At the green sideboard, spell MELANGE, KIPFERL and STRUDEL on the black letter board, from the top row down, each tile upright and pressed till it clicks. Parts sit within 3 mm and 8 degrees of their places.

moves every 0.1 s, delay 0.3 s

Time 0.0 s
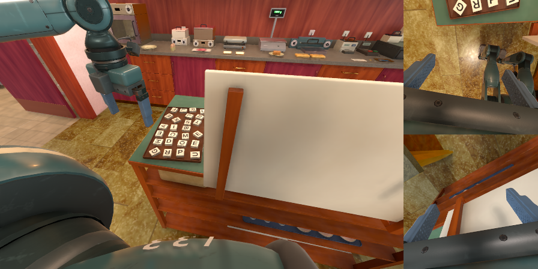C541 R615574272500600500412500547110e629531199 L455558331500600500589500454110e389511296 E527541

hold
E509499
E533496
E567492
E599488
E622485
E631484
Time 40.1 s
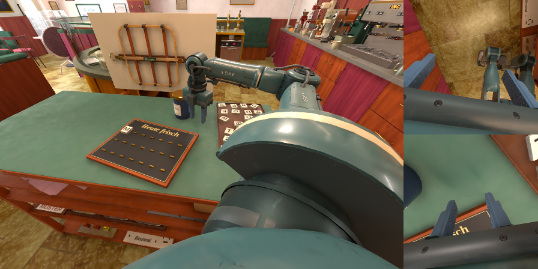C540 R500591382500600500579500439047e566542346 L393559198500600500558500582110e418512128 E445540

R532507519500504499500
R520508512500502499500
R509506506
R503502502
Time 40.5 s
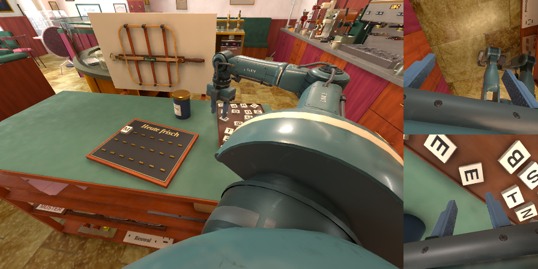C540 R522592393499600500573500432047e576539340 L393559198500600500558500582110e418512128 E445540

hold
hold
R499509500
R499517500
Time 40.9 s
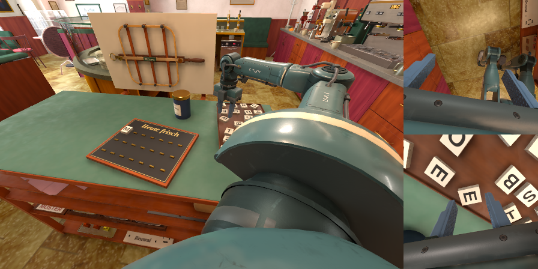C540 R528594396500600500572500431047e577538339 L393559198500600500558500582110e418512128 E445540

R500513501
hold
R500500500
hold
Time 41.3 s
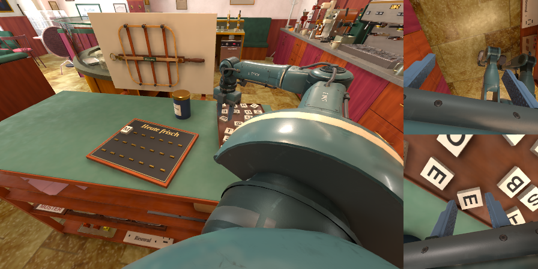C540 R527598396500600500572500431047e576539339 L393559198500600500558500582110e418512128 E445540

hold
R500502500
R500505500
R500506500
R500504500
R500500500
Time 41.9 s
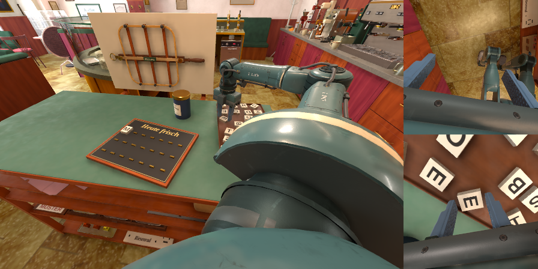C540 R527599396500600500572500431047e576539339 L393559198500600500558500582110e418512128 E445540

hold
hold
hold
hold
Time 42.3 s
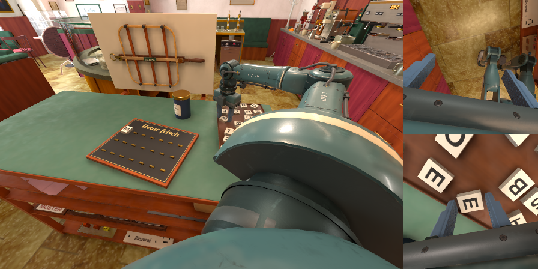C539 R527600396500600500572500431047e576539339 L393559198500600500558500582110e418512128 E445540

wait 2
R499500500500501501480
hold
R500499500500500500500
hold
R500499500
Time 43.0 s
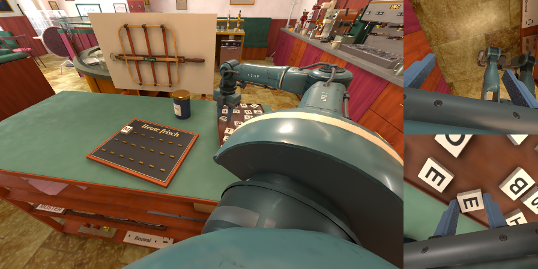C540 R527600396499600500571500430037e576539339 L393559198500600500558500582110e418512128 E445540

R500492500
R499485500
R494484497500496500500
R486487492500490500500
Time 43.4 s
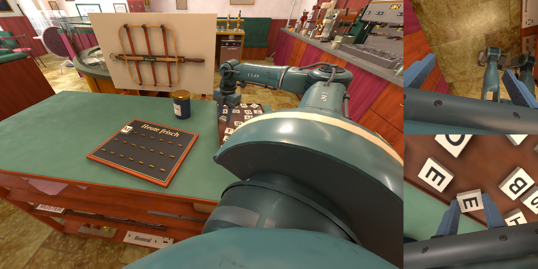C540 R527599396500600500572500430036e576539339 L393559198500600500558500582110e418512128 E445540

R473490487500482500500
R461492482500476500500
R451495478500470500500
R445497477500466500500
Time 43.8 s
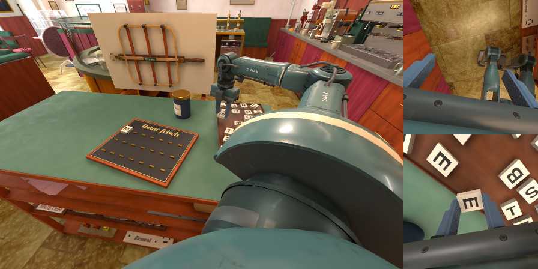C540 R523593394500600500578500438036e576539340 L393559198500600500558500582110e418512128 E445540

R442498478500464500500
R441499479500464500500
R441500481500465500500
R441500483500465501500e452507515
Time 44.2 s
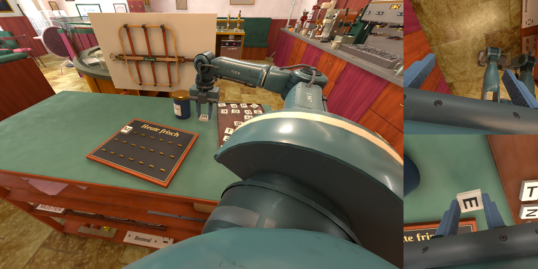C540 R501591385500600500598500481036e567542345 L393559198500600500558500582110e418512128 E445540

R440500485500465501500
R440500486500464500500
R440501488500464500500
R440501490500465501500
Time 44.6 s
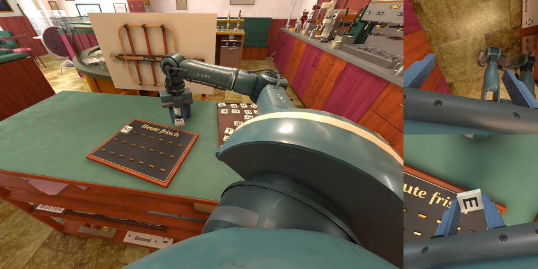C540 R475591377500600500594500534036e548546353 L393559198500600500558500582110e418512128 E445540

R443501492501467501500
R448502494501470501500
R462503497500478501500
R476505498500486501500
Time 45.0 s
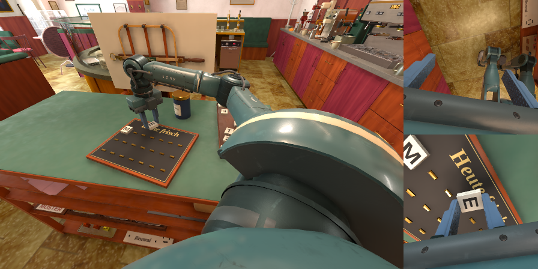C540 R451591373500600499568500573036e523548355 L393559198500600500558500582110e418511128 E445540

R489503500500493501500
hold
R500500501
hold
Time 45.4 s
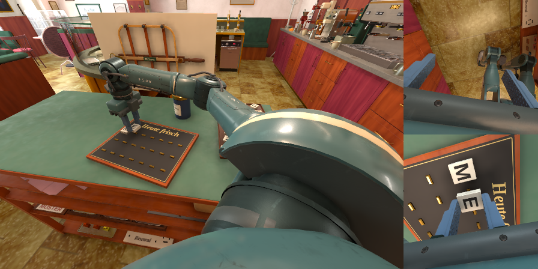C540 R433592370500600500538500593036e506548352 L393559198500600500558500582110e418511128 E445540

R500501500
R500506500
R500511500501500499500
R500511500
R500509499500500500500
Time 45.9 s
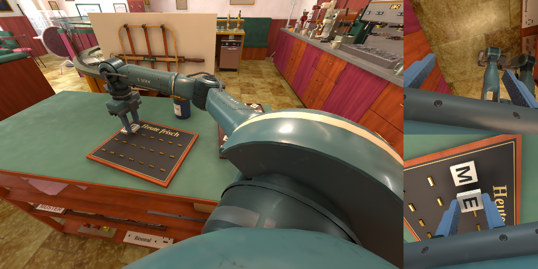C540 R433592371499600500537501593036e505548352 L393559198500600500558500582110e418512128 E445540

R500511499
R500514500
R500517501
R501522501
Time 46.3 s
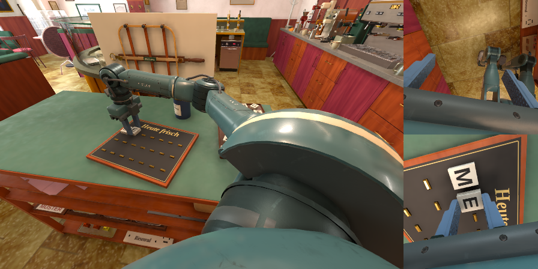C540 R433597371500600500537500593036e505550352 L393559198500600500558500582110e418512128 E445540

R501523501
hold
hold
R500511501
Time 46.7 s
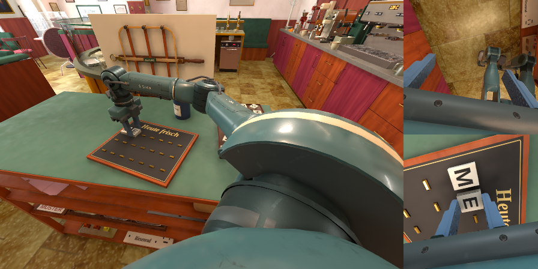C539 R433598371499600501537500593036e505551352 L393559198500600500558500582110e418512129 E445540

R500503501500500499510
R500501501500500500500
R500500501
hold
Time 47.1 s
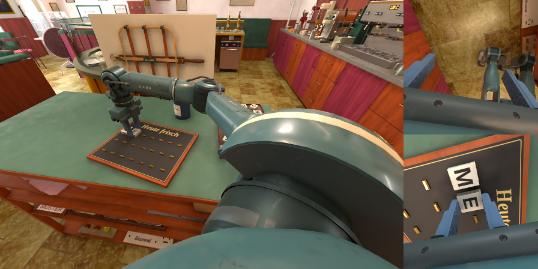C539 R433598371500600500537500593036e505551352 L393559198500600500558500582110e418512129 E445540

hold
hold
hold
hold
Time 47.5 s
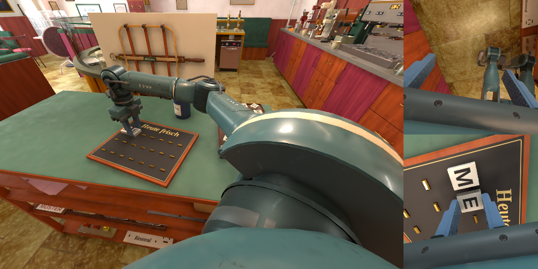C540 R433598371500600500537500593036e506550352 L393559198500600500558500582110e418511128 E445540

R500499500
R500492500
R501485500500499500500
R508486498500496500500
R518492496500492500500
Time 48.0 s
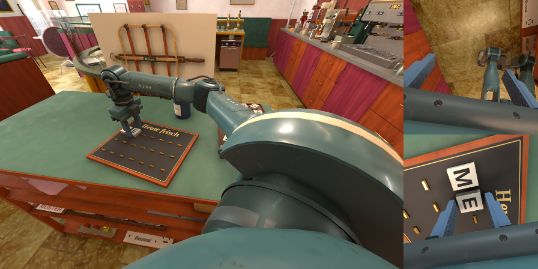C540 R433598371500600500537500593046e506550352 L393559198500600500558500582110e418511128 E445540

R532495494500486500500
R546496492499479499500
R557497489499474499500
R563498488500470500500
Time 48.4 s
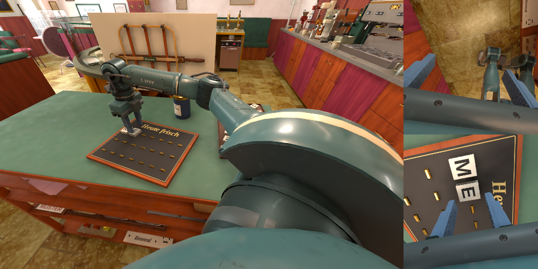C540 R437592370500600501531500595046e510548353 L393559198500600500558500582110e418512128 E445540

R566500487500469500500
R567500486499469500500
R567500487499469499500
R567500487499469499500
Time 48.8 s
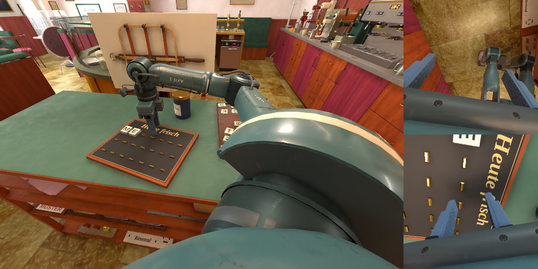C540 R456591366500600501500499600046e534548355 L393559198500600500558500582110e418512128 E445540

R567501487499469500500
R566501487499469500500
R566500487499469499500e557480454
R566500487500469500500e552485446
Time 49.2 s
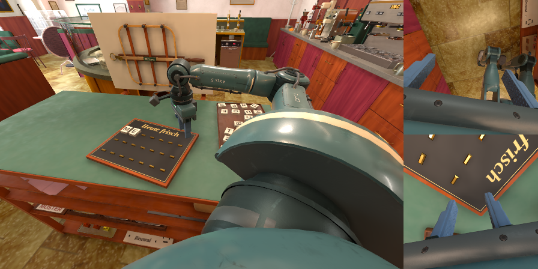C540 R489591360500600501450499587046e563543348 L393559198500600500558500582110e418512128 E445540

R566500488500469500500
R565501488499470500500
R561503488499471499500
R554504490500474499500e522495445
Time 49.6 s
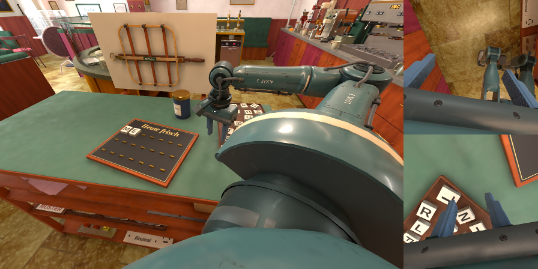C540 R518591354500600501416499555046e589534327 L393559198500600500558500582110e418512128 E445540

R541506492500480500500e513500459
R526508495500487500500e507501475
R512505498
R504502500500498499500
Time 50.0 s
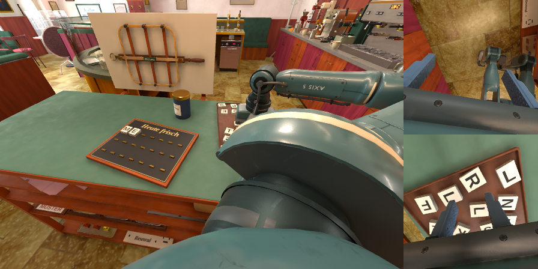C540 R544592348500600500401500515046e602530300 L393559198500600500558500582110e418511128 E445540

hold
hold
R500506501500500500500
R500513502500499500500
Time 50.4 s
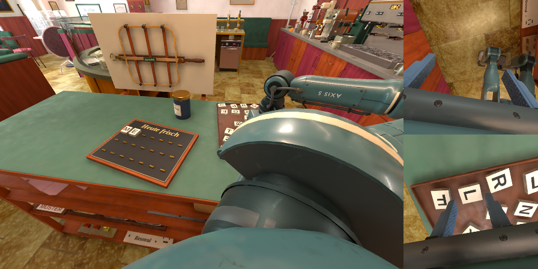C540 R551594347500600500400500503046e604530293 L393559198500600500558500582110e418512128 E445540

R500515502
R500512501
R500507500
R500503500500500500481
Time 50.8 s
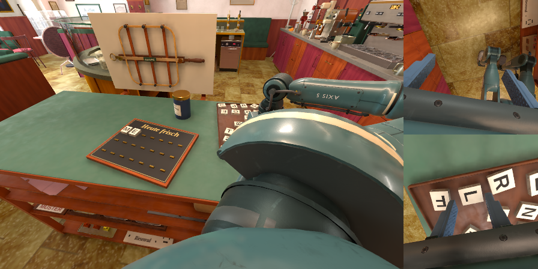C540 R552597347500600500400500502046e604530294 L393559198500600500558500582110e418512128 E445540

hold
R500501500
hold
R500499500
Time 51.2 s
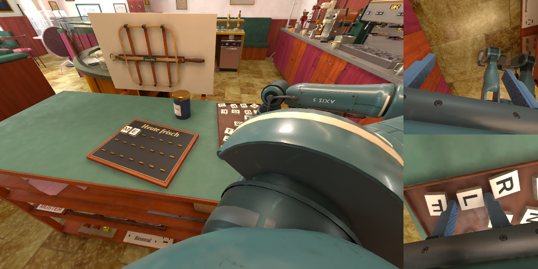C540 R552601347500600500400500502045e604530295 L393559198500600500558500582110e418512128 E445540

R500492500
R499485500500501500500
R493483501500504500500e499502504
R484485503500508500500
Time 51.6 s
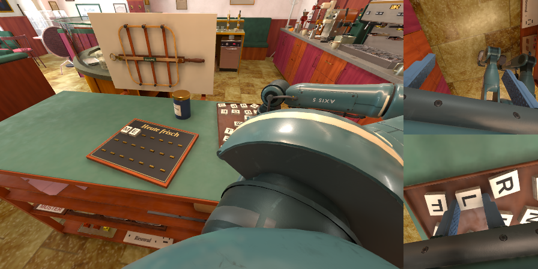C540 R552600348500600500400500502037e604530295 L393559198500600500558500582110e418512128 E445540

R471488505500515500500
R459491507500521500500
R449494509500526500500
R443496510500530500500e470510558
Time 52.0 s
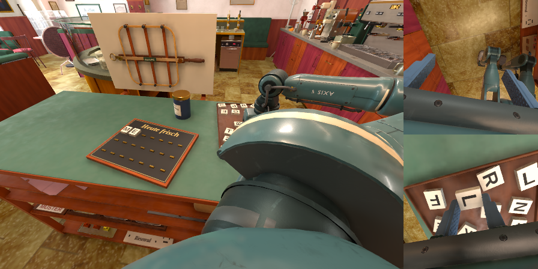C540 R547593348500600500401500511037e603531297 L393559198500600500558500582110e418512128 E445540

R441498510500531500500e463514558
R440499510500531500500e458517555
R440500510500531500500
R440500510501531500500
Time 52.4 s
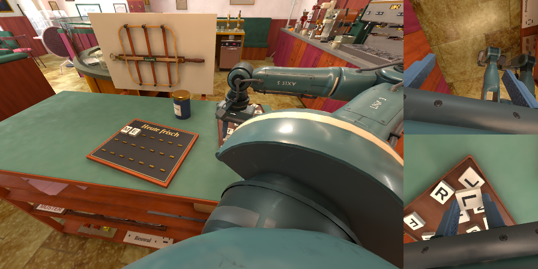C540 R524591353501600500413500549037e594532319 L393559198500600500558500582110e418512128 E445540

R440501510501532500500
R440500510501532501500
R440500510500531501500
R440500510500531500500
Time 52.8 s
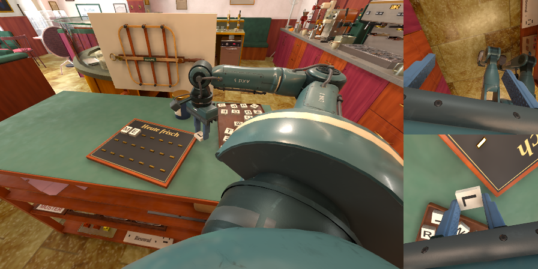C540 R498591357501600500445501583037e574539341 L393559198500600500558500582110e418512128 E445540

R440500510501531500500
R441501510501531500500
R444502509501529501500
R450504509501526501500
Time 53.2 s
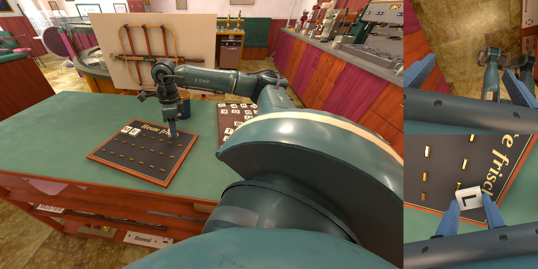C540 R471591362501600499489501599037e548546353 L393559198500600500558500582110e418512128 E445540

R463506507501519500500
R477507505501512500500
R489504503501506501500
hold
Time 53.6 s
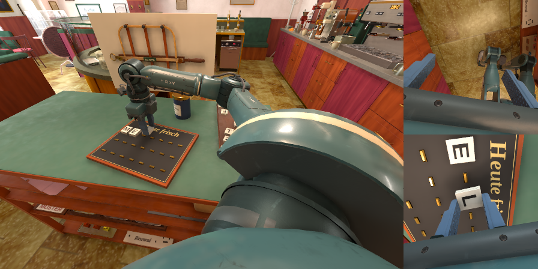C540 R448592366500600499529500596037e524550355 L393559198500600500558500582110e418512128 E445540

hold
hold
R501505499
R501510499
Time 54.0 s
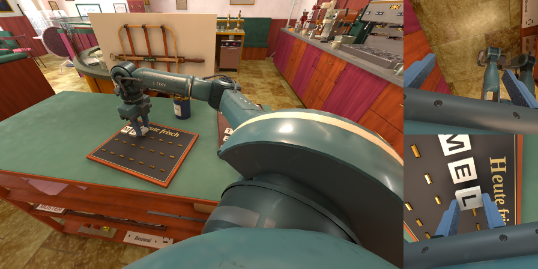C540 R444594367500600500537500593037e517550354 L393559198500600500558500582110e418512128 E445540

R501510500
R500509500
R500511500
R500514500
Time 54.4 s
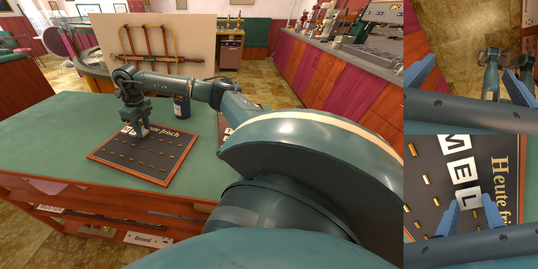C540 R444596366500600500537500593037e518551354 L393559198500600500558500582110e418512128 E445540

R501517500
R501522500
R501523500
hold
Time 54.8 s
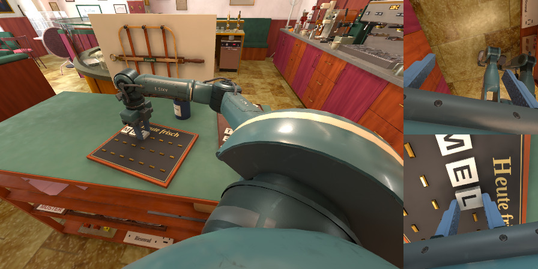C539 R444599367499600501537500593037e518552355 L393559198500600500558500582110e418512129 E445540

hold
R501512500
R501503500499499498510
R501501500
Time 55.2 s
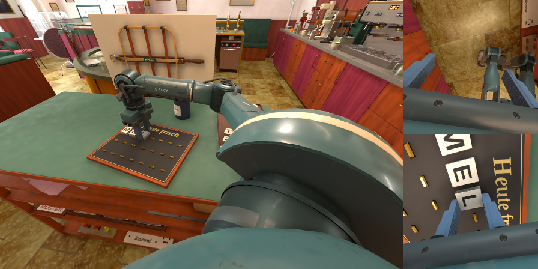C539 R444599367499600501537500593037e518553355 L393559198500600500558500582110e418512129 E445540

hold
R500499500
R500498500
R500491500
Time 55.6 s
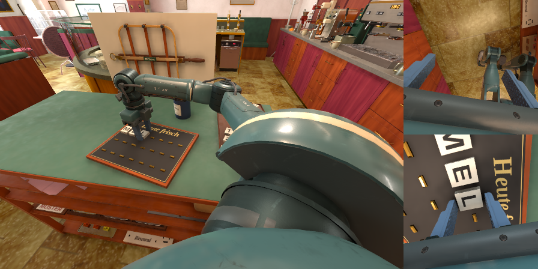C540 R444599366500600500536500593047e518552354 L393559198500600500558500582110e418512128 E445540

R501484500500501500500
R507485501500503500500
R517491503500505500500
R531494505500509500500e531495503
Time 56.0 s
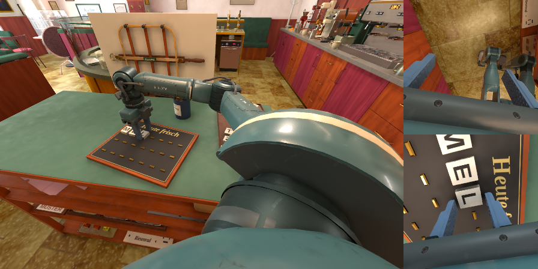C540 R444596366500600500536500593047e518552354 L393559198500600500558500582110e418512128 E445540

R543495506499513500500e544494502
R554496508499517500500e553494499
R560498509500519500500
R562499509500519500500
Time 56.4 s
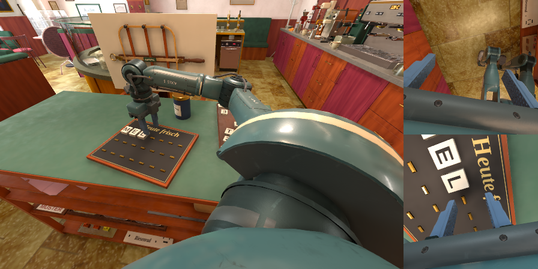C540 R454592368500600500546500589047e525550355 L393560198500600500558500582110e418512128 E445540

R563500509500519499500
R563500510499519499500
R563500510499519500500
R562500509500519500500
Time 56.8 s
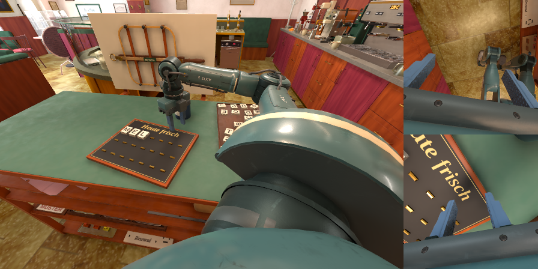C540 R480591371500600500569500572047e550547353 L393559198500600500558500582110e418512128 E445540

R563500509500520499500e544485470
R563500510500519500500e539488468
R563500510500519500500
R562500509500519500500
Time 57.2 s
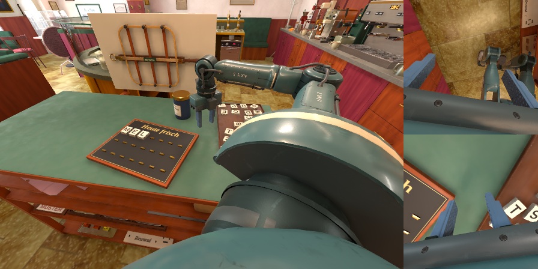C540 R508591375500600500587500549047e573539342 L393559198500600500558500582110e418512128 E445540

R562500509500519499500
R563500510500520499500
R562501510500519500500e516495476
R558502509500518500500e513498479
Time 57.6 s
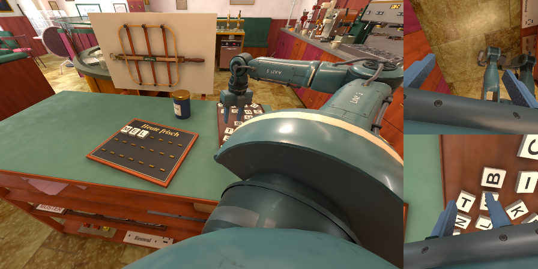C540 R536591379500600500598500522047e588533327 L393559198500600500558500582110e418511128 E445540

R552504508500516500500e509498484
R539507506500512499500e505500491
R525508504500508499500e502499496
R512505502e501500498
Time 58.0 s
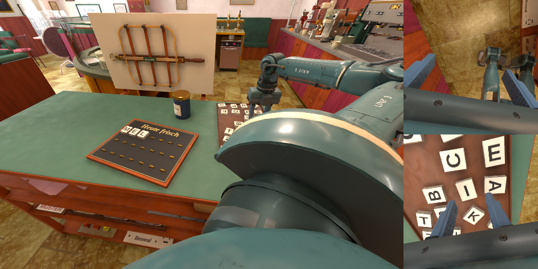C540 R562592383499600500600501493047e595530316 L393559198500600500558500582110e418511128 E445540

R503502501
hold
R499500500
R500501500
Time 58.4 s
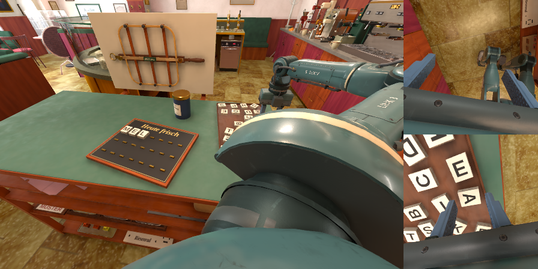C540 R572594384500600500599500483047e597530314 L393559198500600500558500582110e418511128 E445540

R499507501500502500500
R498514501500504500500
R499513501
R500508500
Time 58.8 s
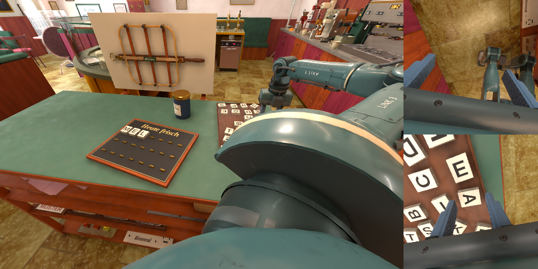C540 R572595384500600500599500483047e597530314 L393559198500600500558500582110e418512128 E445540

R500504500
R499503500500500500480
hold
hold
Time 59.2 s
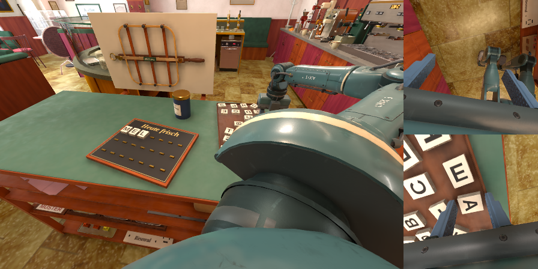C540 R572599385500600500598500480047e596530315 L393559198500600500558500582110e418511128 E445540

hold
R500499500
R500492500
R499485500
R493484498500497500500
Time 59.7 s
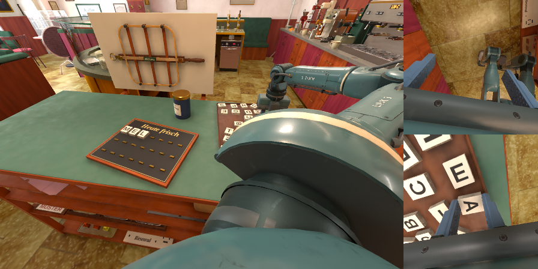C540 R571600385500600500598500480036e596530315 L393559198500600500558500582110e418511128 E445540

R485487497500494500500
R472490495500491500500
R459492492500487500500e495504510
R449494490500483500500
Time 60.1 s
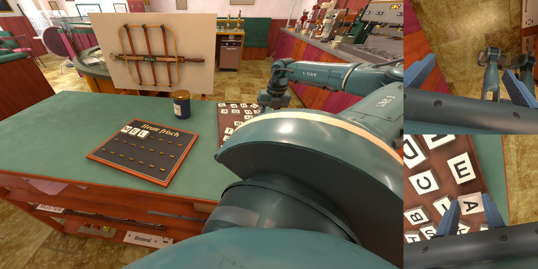C540 R570595384500600500598500482036e596529315 L393559198500600500558500582110e418511128 E445540

R443496490500481500500
R440499489499480500500
R440500489499480501500
R441500489500480501500
